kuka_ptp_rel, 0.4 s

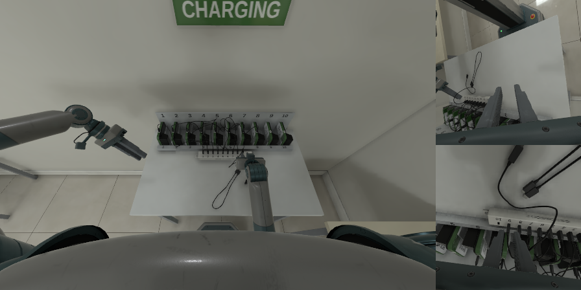R joints -11 -7 -9 120 -13 -65 6, 535 -149 91, 71 -1 -70, 1 100 1, 21. L joints 76 73 -101 105 117 -62 15, 457 353 219, -15 -55 -82, 0 83 -55, 28. Torso joints 912. Base. Head 0 56. Camera 125 3 805, 56 0 -83, 0 -100 0

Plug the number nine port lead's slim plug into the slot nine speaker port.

R: PTP_REL {A1 5.84, A2 -1.28, A3 1.16, A4 8.39, A5 3.19, A6 -28.62, A7 3.47}
L: PTP_REL {A1 0.03, A2 -0.16, A3 0.02, A4 -0.24, A5 0.10, A6 -0.13, A7 -0.04}
